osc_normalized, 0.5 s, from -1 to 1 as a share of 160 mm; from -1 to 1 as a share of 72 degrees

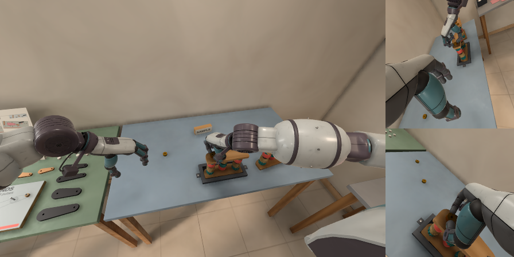R 515 -228 941, -1 1 -100, 98 21 0, 9, tips 24 39 132, 27 79 134, 9 56 78. L 499 119 1028, -1 0 -100, -34 94 0, 79, tips 22 -8 153, 34 -107 155, 9 -108 155. Camera 138 -22 1528, 69 -19 -70, -27 -96 0

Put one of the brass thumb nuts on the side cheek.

[-0.022, 0.008, -0.001, -0.003, 0.000, -0.518, 1.00, 0.000, 0.000, 0.000, 0.000, 0.000, 0.000, 0.000, 0.000, 0.000, 0.000, 0.000, 0.000, 0.000, 0.000, 0.000, -0.32, 0.000, 0.000, 0.000, 0.000, 0.000, 0.000, 0.000, 0.000, 0.000]
